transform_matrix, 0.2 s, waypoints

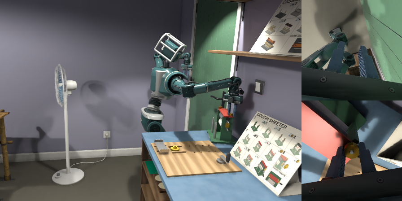R 324 -566 207, 1 0 -100, 62 -78 0, 25. L 329 357 319, -1 0 -100, 86 -52 -1, 27. Base. Camera -511 -1954 630, 20 95 -23, 98 -20 4
right matrix: 0.783 0.622 0.007 0.324 0.622 -0.783 0.001 -0.566 0.006 0.004 -1.000 0.207; gripper: 0.025
left matrix: 0.517 0.856 -0.005 0.329 0.856 -0.517 0.003 0.357 0.000 -0.006 -1.000 0.319; gripper: 0.027
base: 0.000 0.000 0.000

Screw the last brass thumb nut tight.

right matrix: 0.844 0.536 0.007 0.324 0.536 -0.844 0.000 -0.566 0.006 0.004 -1.000 0.208; gripper: 0.012
left matrix: 0.517 0.856 -0.005 0.329 0.856 -0.517 0.003 0.358 0.000 -0.006 -1.000 0.319
